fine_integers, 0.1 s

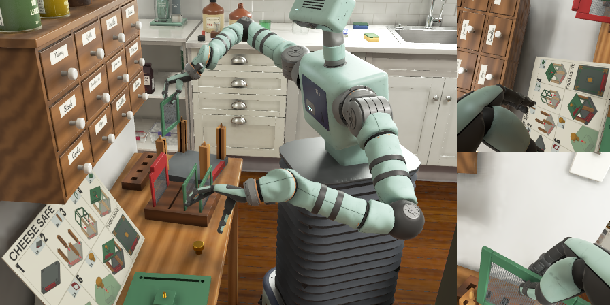R 540 -272 1004, 32 38 -87, 85 -51 9, 1, tips 13 33 104, 17 46 106, 3 46 105. L 543 350 939, 69 16 -71, -64 58 -50, 81, tips 13 10 103, 18 -89 104, 3 -90 105. Base. Camera 712 1263 1583, -22 -86 -45, -97 24 0
54032,-27164,100447,-24844,-14469,-7251,76,1255,3278,10431,1678,4619,10553,328,4609,10487,54344,35038,93906,-11406,20784,-2727,8060,1272,1031,10332,1783,-8902,10426,341,-8951,10525,0,0,0

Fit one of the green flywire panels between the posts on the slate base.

54035,-27187,100193,-24942,-14357,-7127,0,1555,4910,9800,1665,3333,9984,362,4100,10257,54327,35053,93908,-11410,20783,-2736,8060,1267,1024,10334,1784,-8896,10429,341,-8945,10527,25,-5,-2
